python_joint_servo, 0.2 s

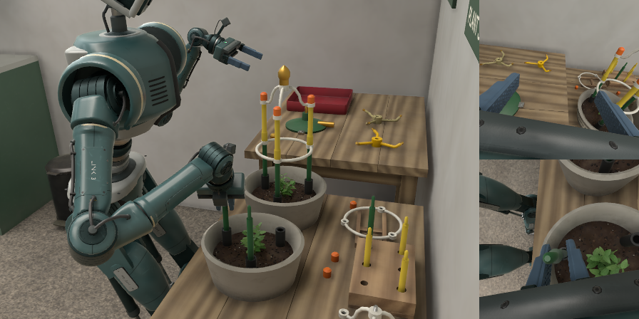R joints 10 52 -29 133 -108 80 -41, 293 -139 177, -2 52 -85, 100 5 0, 22. L joints -18 30 70 142 -93 83 -18, 320 401 416, 91 -23 -35, -28 -96 -9, 110. Torso joints 410. Base. Camera 472 -1146 776, -12 90 -42, 99 12 -4
right.servo_j([0.173, 0.906, -0.507, 2.318, -1.879, 1.398, -0.710])
right.gripper.move(0.022)
left.servo_j([-0.315, 0.521, 1.217, 2.487, -1.628, 1.441, -0.317])
left.gripper.move(0.110)
torso.move(0.410)
base.move(0.000, 0.000, 0.000)

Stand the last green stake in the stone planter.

right.servo_j([0.162, 0.935, -0.460, 2.332, -1.847, 1.411, -0.701])
right.gripper.move(0.029)
left.servo_j([-0.315, 0.523, 1.219, 2.488, -1.627, 1.442, -0.315])
